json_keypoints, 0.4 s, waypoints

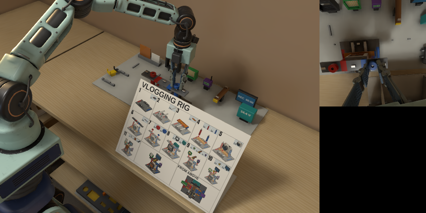R 611 -179 165, 1 0 -100, 20 -98 0, 25. Base. Camera -198 -658 912, 60 41 -69, 61 -79 5
{"arm": {"points": [609.6, -179.2, 284.5, 606.2, -156.8, 164.6, 615.0, -201.0, 164.5]}, "base": [0.0, 0.0, 0.000]}

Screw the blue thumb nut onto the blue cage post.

{"arm": {"points": [609.2, -178.8, 285.5, 603.7, -149.6, 165.7, 615.2, -206.7, 165.4]}, "base": [-0.1, -0.2, 0.000]}
